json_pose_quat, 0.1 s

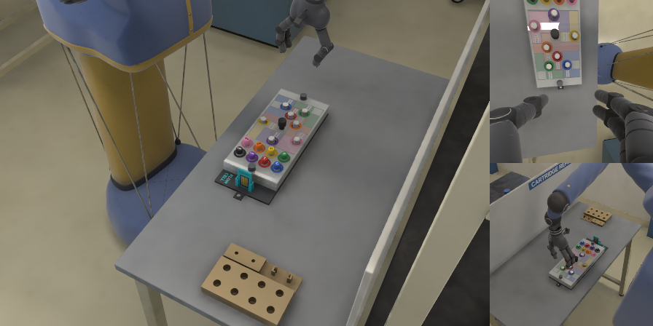R 538 134 1054, -12 -1 -99, -99 -9 12, 80, tips 0 -52 176, 15 51 178, -15 51 178. Base. Camera 1201 -902 1916, -43 52 -74, 76 65 1
{"arm": {"position": [0.538, 0.134, 1.054], "rotation": [0.042, 0.735, -0.675, -0.040], "gripper": 0.080, "thumb": [0.000, -0.052, 0.176], "index": [0.015, 0.051, 0.178], "middle": [-0.015, 0.051, 0.178]}, "base": [0.000, 0.000, 0.000]}

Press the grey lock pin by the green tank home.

{"done": true}
